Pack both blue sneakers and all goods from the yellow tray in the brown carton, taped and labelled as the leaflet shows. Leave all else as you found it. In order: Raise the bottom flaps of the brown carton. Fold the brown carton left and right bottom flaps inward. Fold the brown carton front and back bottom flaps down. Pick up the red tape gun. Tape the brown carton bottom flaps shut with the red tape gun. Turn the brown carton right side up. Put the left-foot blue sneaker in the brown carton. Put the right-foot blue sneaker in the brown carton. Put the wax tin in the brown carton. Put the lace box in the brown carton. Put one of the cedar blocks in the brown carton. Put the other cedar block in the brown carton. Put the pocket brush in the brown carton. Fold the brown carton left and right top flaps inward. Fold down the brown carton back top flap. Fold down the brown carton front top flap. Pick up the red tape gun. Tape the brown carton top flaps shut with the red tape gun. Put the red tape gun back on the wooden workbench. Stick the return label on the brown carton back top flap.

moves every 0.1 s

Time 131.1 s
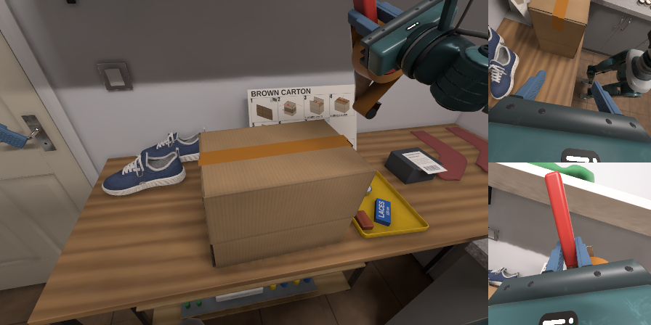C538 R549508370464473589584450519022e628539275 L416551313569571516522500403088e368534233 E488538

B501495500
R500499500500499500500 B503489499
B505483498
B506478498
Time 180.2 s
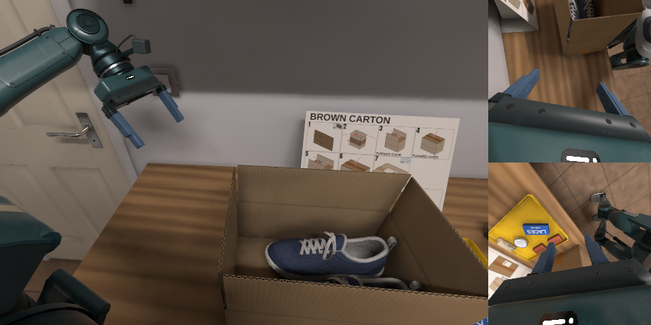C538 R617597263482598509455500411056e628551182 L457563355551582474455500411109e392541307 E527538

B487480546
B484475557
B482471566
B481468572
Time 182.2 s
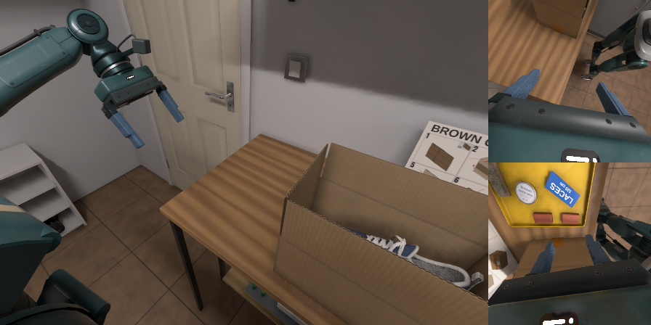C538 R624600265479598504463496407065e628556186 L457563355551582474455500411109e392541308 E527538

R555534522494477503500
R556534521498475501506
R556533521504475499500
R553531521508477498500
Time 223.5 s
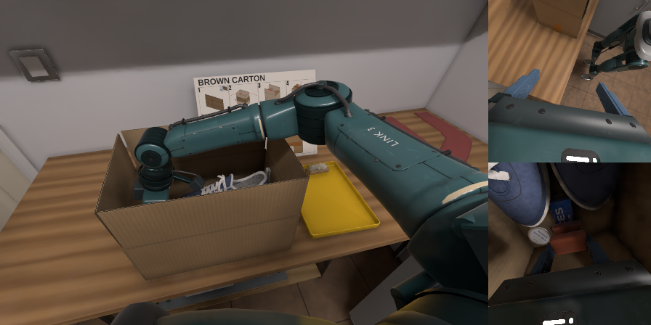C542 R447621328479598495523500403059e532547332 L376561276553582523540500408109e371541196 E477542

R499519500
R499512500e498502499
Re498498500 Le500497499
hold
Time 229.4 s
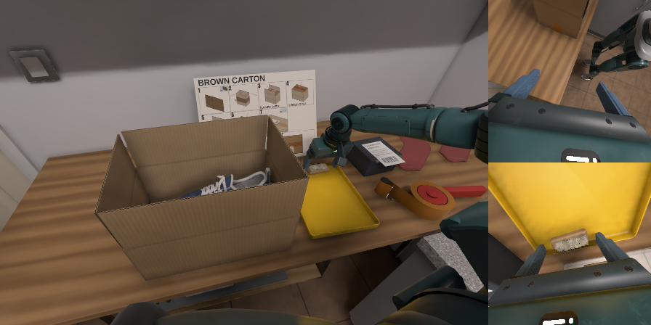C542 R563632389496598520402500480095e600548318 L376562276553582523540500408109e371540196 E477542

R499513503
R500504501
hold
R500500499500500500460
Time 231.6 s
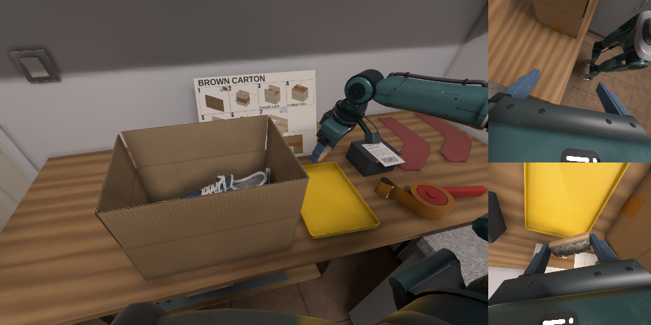C542 R555603374485598515431500428076e611540308 L376562276553582523540500408109e371540196 E477542

R487469479500473501500
R487469480500473500500
R487469480500473500500
R487468479500473500500
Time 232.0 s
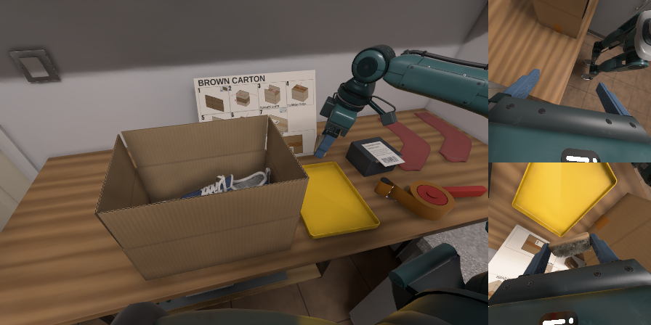C542 R549589365480598508465500406076e612539306 L376562276553582523540500408109e371540196 E477542

R487468479499473500500
R485468479500473500500
R480469477500474500500e494490506
R469469476500475500500e488488513
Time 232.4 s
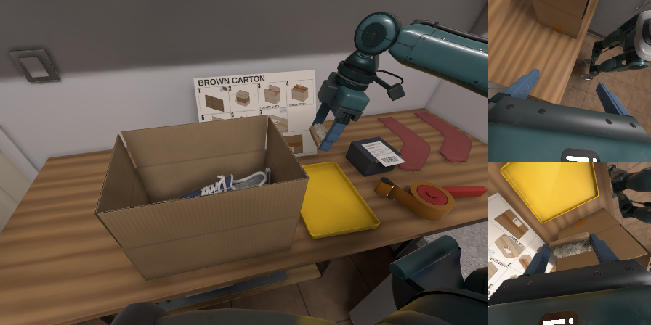C542 R542575355479598500503500400076e611536307 L376562276553582523540500408109e371540196 E477542

R457470475500477500500e480485520
R446477478499485500500
R440485482499493500500
R436492485
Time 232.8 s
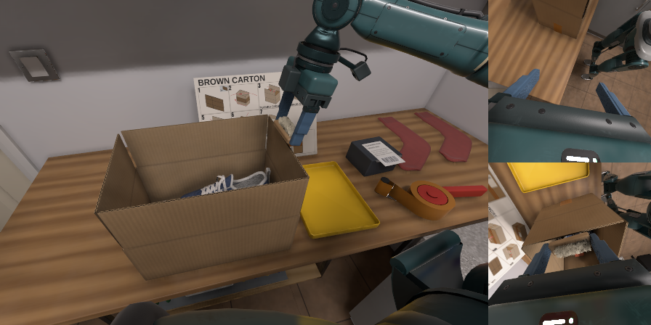C542 R518566346480598495522500403076e600529317 L376562276553582523540500408109e371540196 E477542

R435495486e454485528
R435500486500500501500e451487525
R435506486e449491522
R437515487e448497519
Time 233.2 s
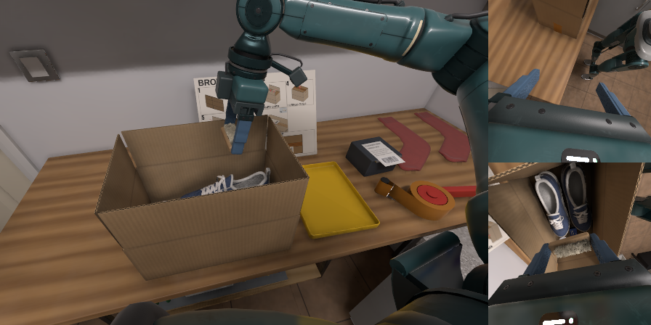C542 R491568340480598495523500403076e579524328 L376562276553582523540500408109e371540196 E477542

R439522487e447499515
R441529487
R443532488
R445536489500500500500
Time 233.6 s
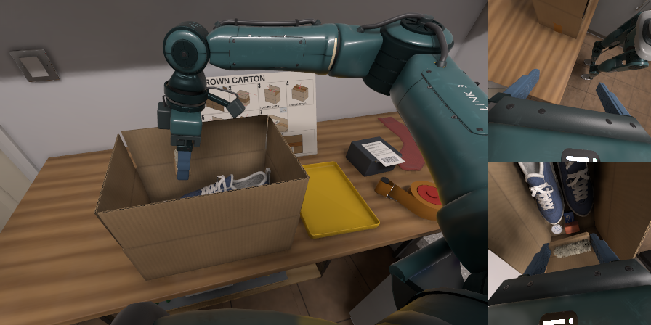C542 R466580333480598495523500403076e556526333 L376562276553582523540500408109e371540196 E477542

R449541490
R459549491e459520499
R471555493
R482553496
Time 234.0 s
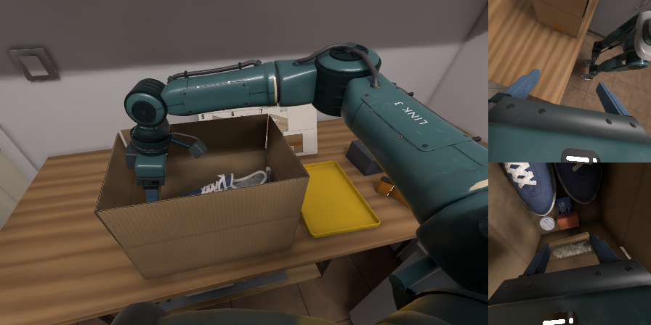C542 R450600329480598495523499403076e537534333 L376561276553582523540500408109e371540196 E477542

R490547498
R495537500
R497528500500501500500
R499523500
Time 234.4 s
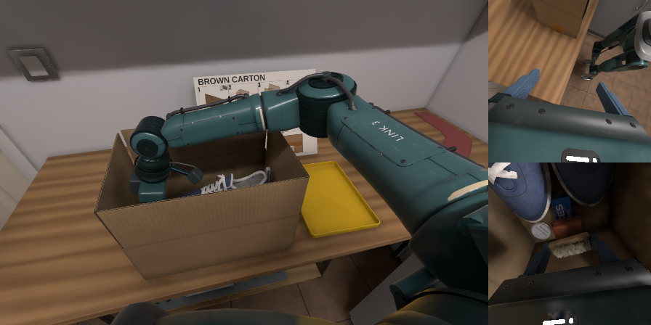C542 R447615328480598495523499403076e533544332 L376561276553582523540500408109e371540196 E477542

R499519500e496507498
R499512500 Le500498499
hold
hold
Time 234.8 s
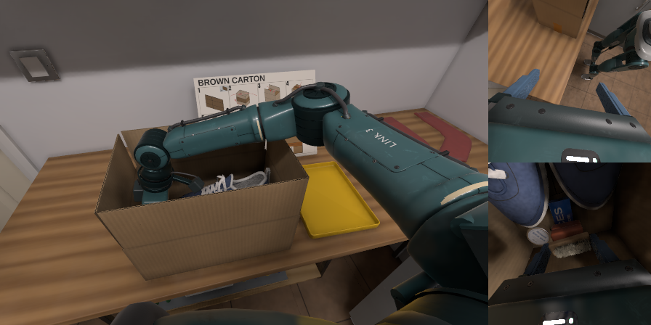C542 R447620328480598495523500403076e532547332 L376562276553582523540500408109e371540196 E477542

hold
hold
hold
R500500500500500500512
hold
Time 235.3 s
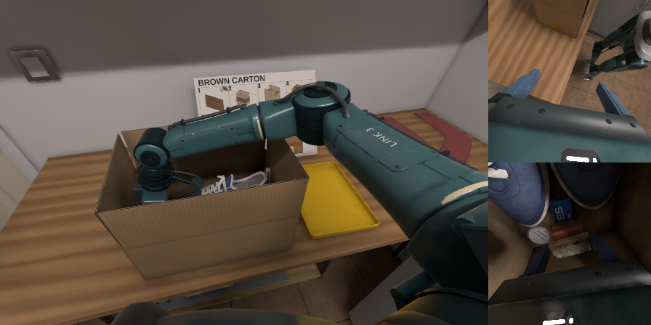C542 R447620328480598495523500403076e532547332 L376562276553582523540500408109e371540196 E477542

hold
hold
hold
hold
R501490501
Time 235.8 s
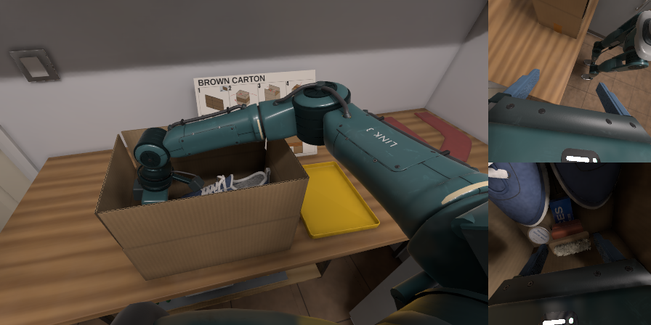C542 R447620328480598495523500403088e532547332 L376562276553582523540500408109e371540196 E477542

R503471501e506480503
R507453502 Le500500500
R511442503
R518439506
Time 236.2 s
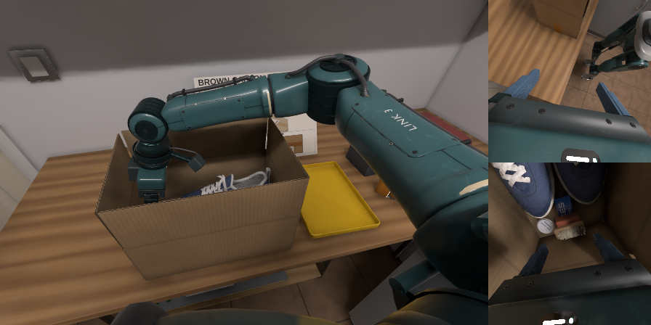C542 R450602329479598495522500403088e536536333 L376562276553582523540500408109e371540196 E477542

R529443508
R540449510
R550458512
R557464513500499500500e555486495
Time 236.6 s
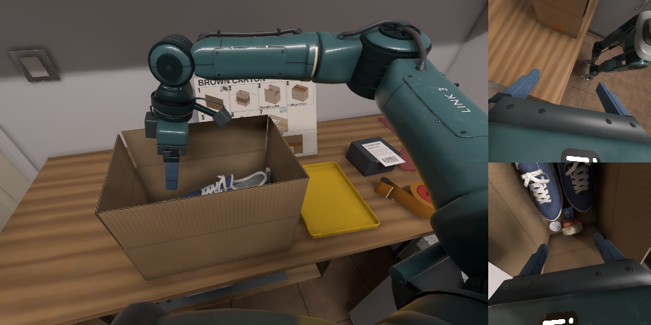C542 R466580334479598495522500403088e553527334 L376562276553582523540500408109e371540196 E477542

R560467513e556488491
R561472513e555495488
R563478514e555499484
R566486515e555504480
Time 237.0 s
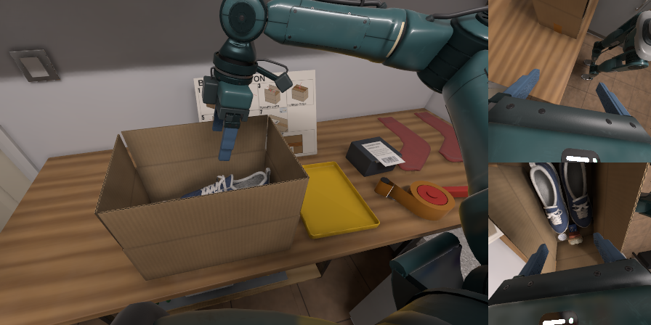C542 R491568340479598496523500403088e577524329 L376562276553582523540500408109e371540196 E477542

R567494515e553509477
R567501515e550513474
R568505515500500500500e546513471
R566506518500500501505
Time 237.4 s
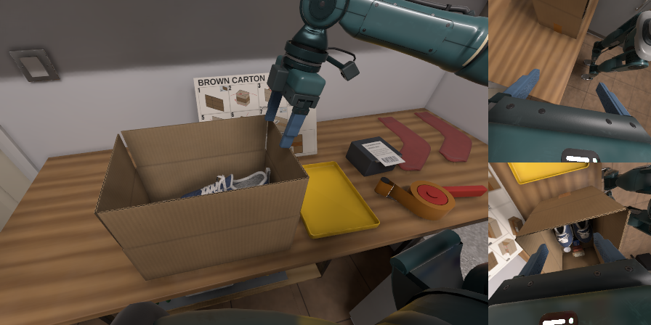C542 R520566347479598495523500403088e599529318 L376562276553582523540500408109e371540196 E477542

R564504523499500503500
R551497534498500508521
R530485548497500516500
R513484544497500516500
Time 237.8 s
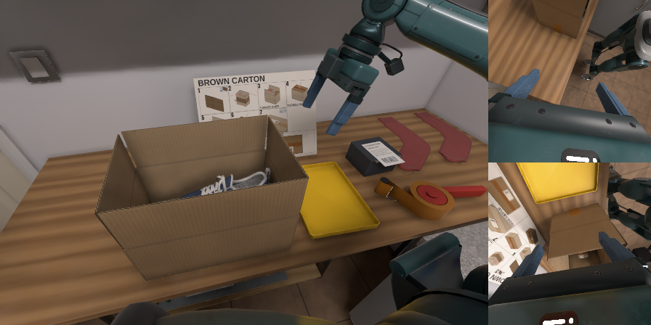C542 R541565361466594492523500403110e608533311 L376562276553582523540500408109e371540196 E477542

R503491523498501509500
R500498506
R499500500501500500500
hold
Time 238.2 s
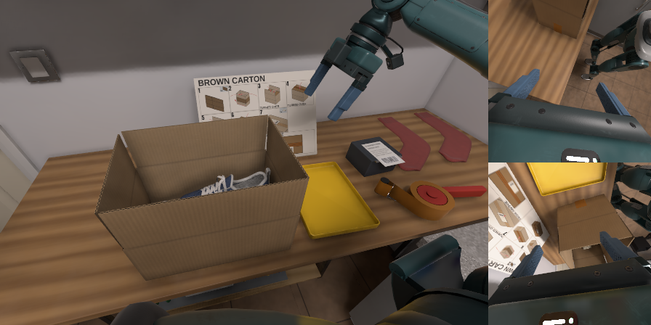C542 R542562367458590490523500403110e606533312 L376562276553582523540500408109e371540196 E477542

hold
hold
B500500499
B498495490
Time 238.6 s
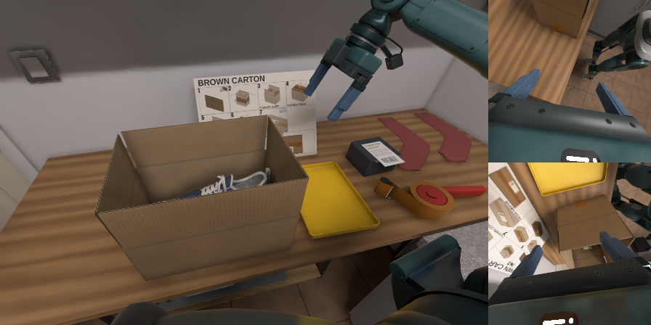C542 R542563367459591491523500403110e606533312 L376562276553582523540500408109e371540196 E477542

B493487475
B488479460
B486475452
B487475453
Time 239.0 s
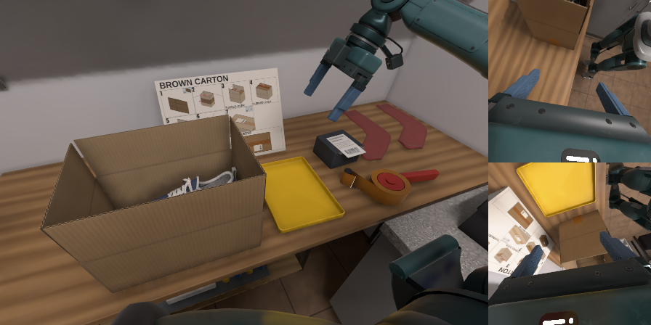C542 R542563367458590491523500403110e602533314 L376562276553582523540500408109e369540193 E477542

R499499500 B489480462
B494489478
hold
hold
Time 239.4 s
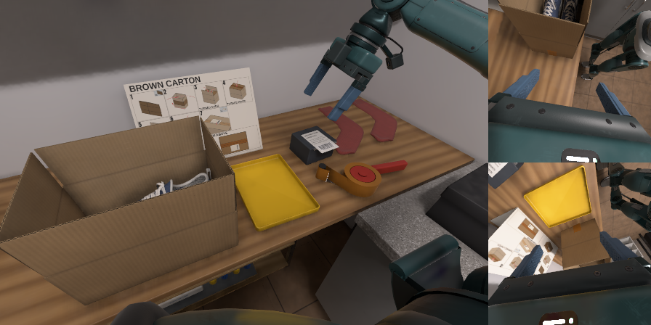C542 R542562367458590491523500403110e606533312 L376562276552582523540500408109e371540196 E477542

hold
hold
hold
hold
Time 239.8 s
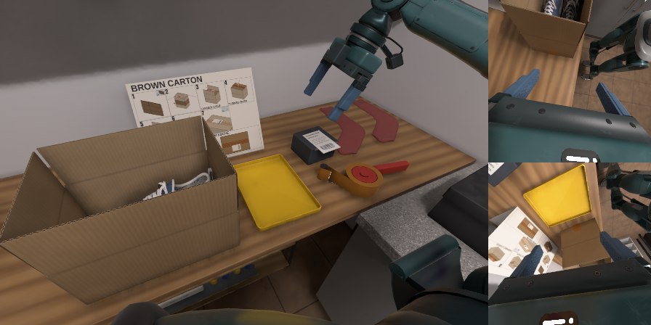C542 R542562367459591491523500403110e606533312 L376562276553582523540500408109e370540196 E477542

hold
R481505510492498510500 L499502529501496488500
R463510519485496520500 L498504559502493475500
R453513526482495523500 L496507574503491470500
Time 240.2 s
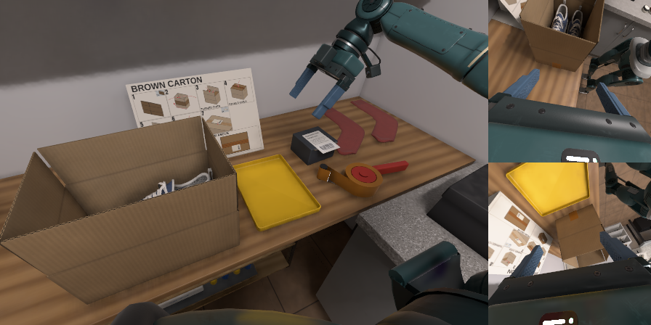C542 R532565372444579476527491404110e600535318 L376563292568567528545492411109e369542206 E477542

R454511524483496524500 L496507572504491470500
R458509517484497526500 L497504561508492470500
R463508510486497527500 L499503550512494470500
R472507492489496527500e486536504 L502503530517497473500
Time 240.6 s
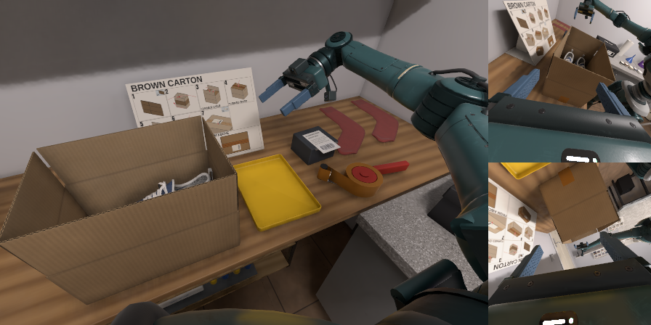C542 R514569377422545457539481410110e582544329 L375565316586528542547482414109e372551231 E477542

R483505473493496526500e514542489 L507504508520501477500e511535510
R496504459499498518500e536536476 L514507480515503490500e503535477
R503503453503500510500e545525468 L520510460509504503500e495526451
R505503448507502503500e548512464 L522511450503504513500
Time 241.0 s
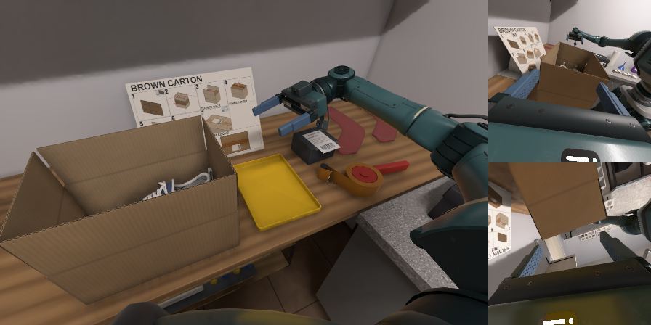C542 R512571360415525454545489411110e593558321 L381568307590512541542495409109e374564225 E477542

R505505445511504498500 L524515446498503520500
R504506450512505495500 L523515450495503521500
R503504469508503496500 L514509469496502513500
L504504490498501505500
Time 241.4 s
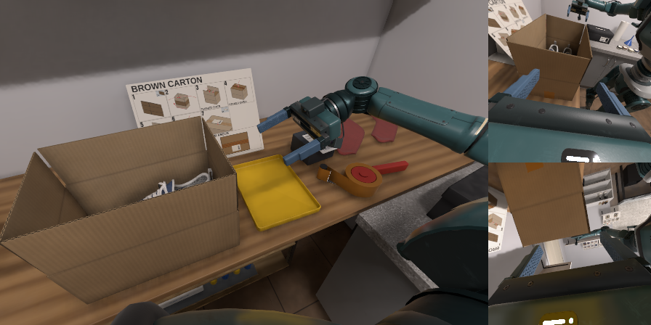C542 R514573344413534463539500408110e610555307 L389573291586533538540500408109e371557202 E477542

hold
hold
hold
hold
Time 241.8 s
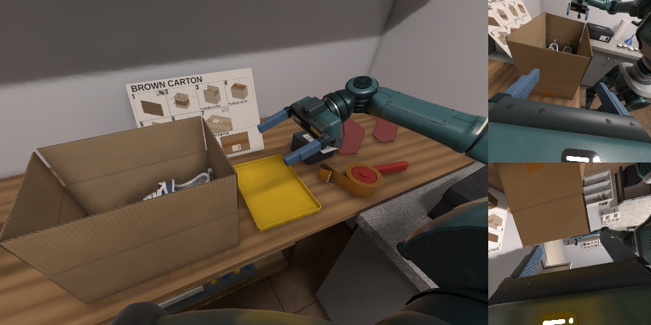C542 R514573344414534463539500408110e610555306 L389573290586534537539500408109e371557201 E477542

L499500500
hold
hold
hold
E512500
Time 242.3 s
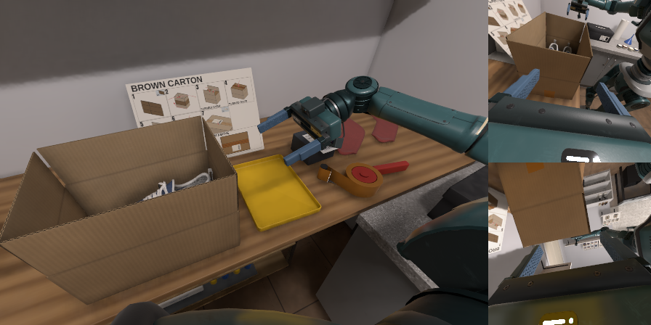C542 R514573344414534463539500408110e610555306 L389573290586534537539500408109e371557201 E477542

E537500
E566500
E583500
E578500
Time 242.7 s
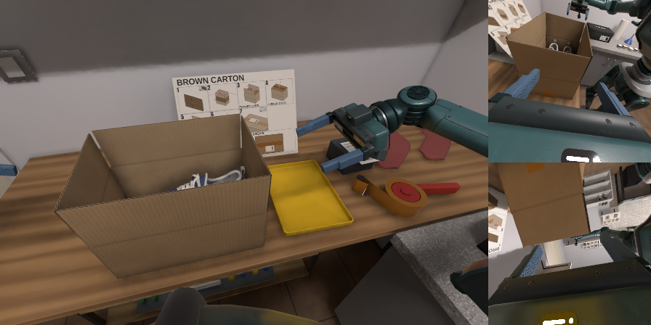C542 R538573338408534482519500402110e624555281 L404573313592534518519500402109e368557230 E489542

E553500
hold
hold
hold
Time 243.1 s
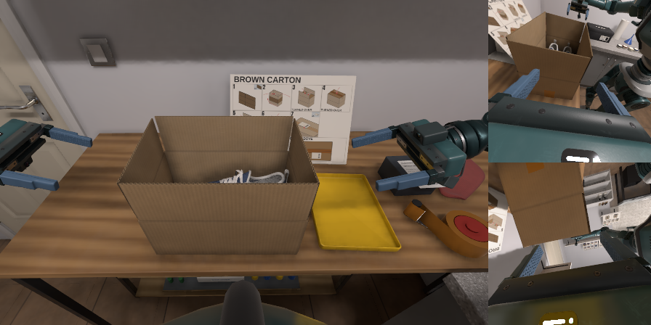C542 R557573330406534499501500400110e631555258 L421573329594534501501500400109e371557254 E500542

hold
hold
hold
R491503496491502503500 L508503496491498497500
R482506493482505506500 L517506492482496494500
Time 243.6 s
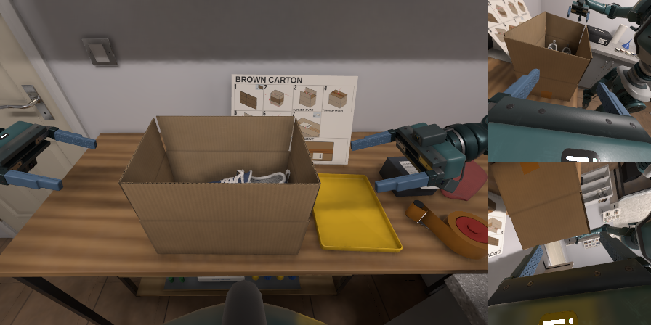C542 R555574329405532499498491400110e632555258 L424574328595531499502491400109e371557254 E500542

R478508491479506507500 L521508490479495493500
R479507491479505507500 L521507491479495493500
R480507491478505507500 L521507491478495493500
R480508491478505507500 L521507491478495493500
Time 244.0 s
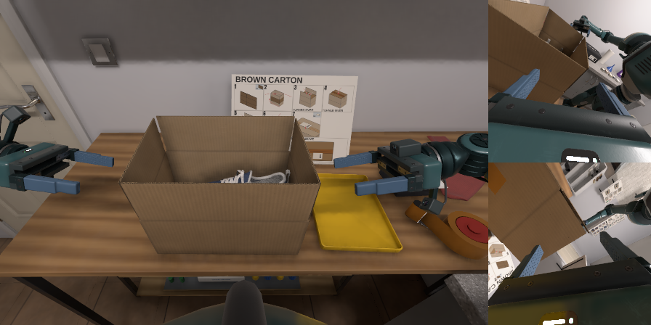C542 R546577325402522498493459409110e631557257 L433577324598521498507459409109e370558251 E500542

R479508491479506507500 L520507491479495494500
R479507492480505507500 L520507492480495494500
R479504495487503504500e496513502 L521504495487497496500
R478502498e494516505 L522502498
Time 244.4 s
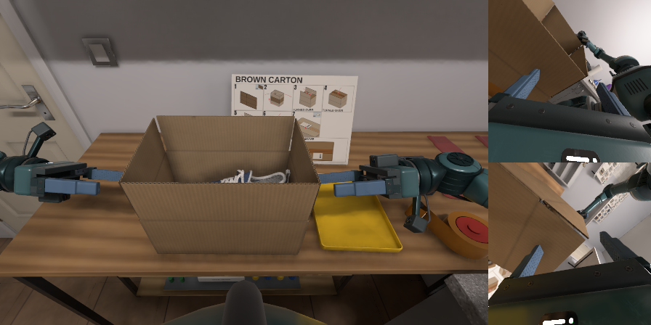C542 R537579322401514500491439422110e630561257 L442579322599514500508439421109e370558249 E500542

R479502500e493516506 L521501500
R479502500e492516507 L521502500
R480502501 L520503500
R480504501 L520504499
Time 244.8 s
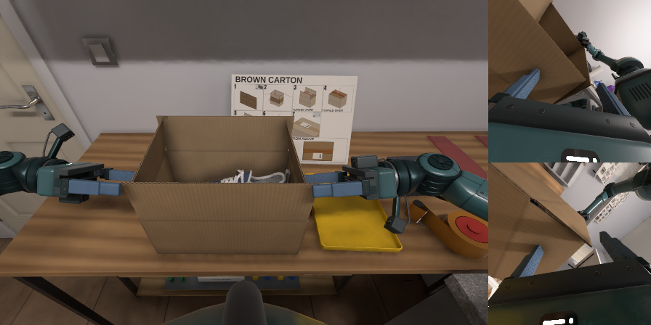C542 R528580322401515500491439421110e627567260 L450580322599514501509440421109e371561251 E500542

R479506501 L520507499e505515503
R478508501 L521509499e508522504
R480510501 L519511499e509523504
R481511499 L517513499e509522504
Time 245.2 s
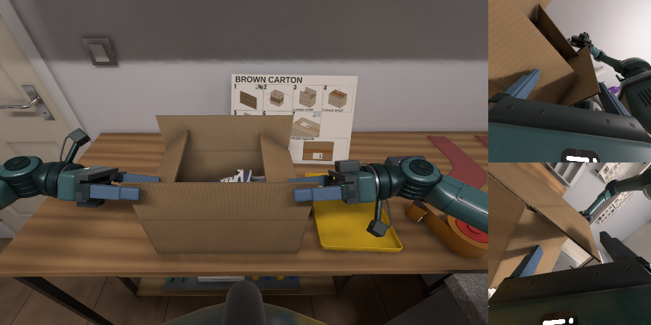C542 R522584322401516501489439421110e625570263 L457584322599515502511440421109e373567252 E500542

R484513499 L516514498e509519504
R486515499 L514514498499502498500
R490514499 L511513498
R493513499 L508513499
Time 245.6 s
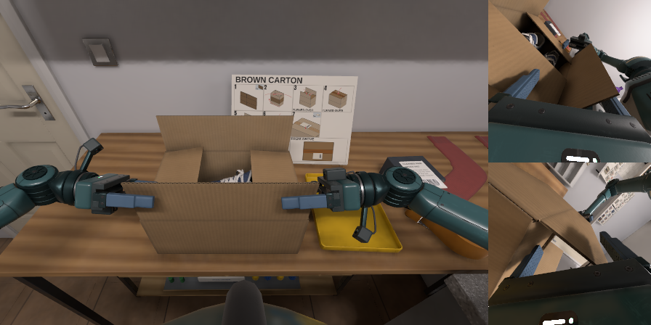C542 R517589322401515501490440421110e622575265 L461589322599515502510440421109e375572253 E500542

R496511499 L505512499
R497510499 L504510499
R498508499 L503507499
R498506499
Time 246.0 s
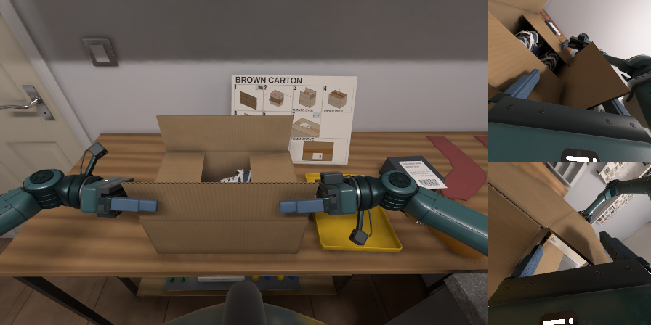C542 R517591322401515501490441420109e621576265 L461591322599514501510440420109e376574254 E500542

hold
hold
R498505502493499501489 L502504502493500499489
R498505506488500501479 L502504505489500499479
R499505507486501501500 L501505507487500500500
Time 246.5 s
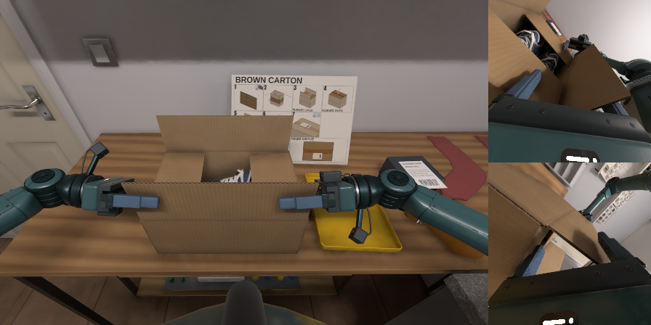C542 R517591324401515501490436424099e620576266 L462591323599514501510436424099e377574254 E500542

R499505505486501501482 L501505506486500500481
R500505505487501501500 L500505505486499499500
R500505506487501501490 L500506506487499499490
R500506506489501500500 L500506507489499500500
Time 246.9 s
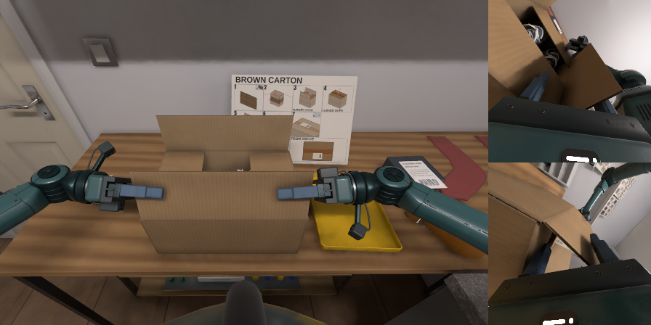C542 R516591326401514500489424436072e619577268 L462591326599513500510424436072e378575257 E500542

R501508506492501500490 L499508506492499501490
R501509506494501500490 L499509506495499500490
R502510506496501500490e499499503 L499510505496499500490
R502511506498500499490 L498511506498499501490
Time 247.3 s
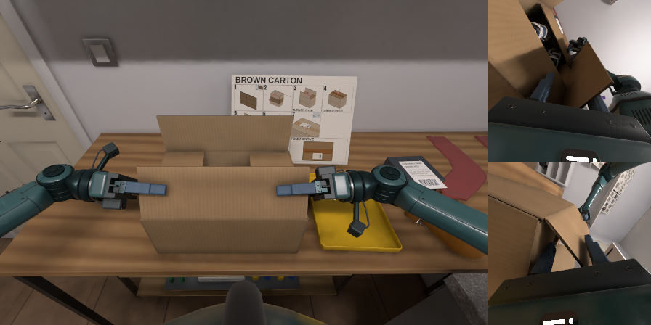C542 R516593328401513500490420441053e618577270 L462593328599513500510420441053e379576259 E500542

R502511506498500499490 L498510506498500501490
R502511507498501499490 L498511507498499501490
R502511506498501499490 L498510506498499501490
R502510506499501499490 L498510506499499501490
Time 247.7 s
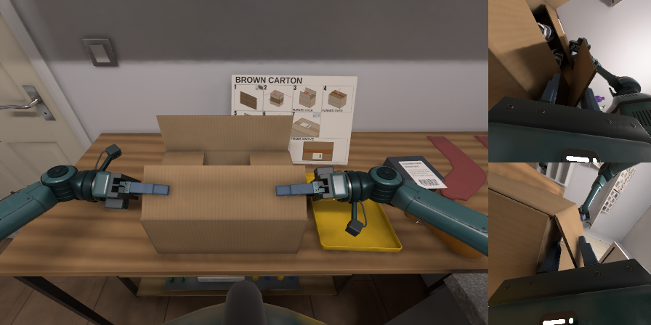C542 R517595330401513499490419443033e617577271 L462595329599513500510419443033e380577260 E500542

R502508505501500499490e498505499 L498508505501500501490
R502506505508499499500 L498505504508501502500
R503502504516498498497 L498502504515502502497e500499501
R503501504523498498500 L497500504522502501500
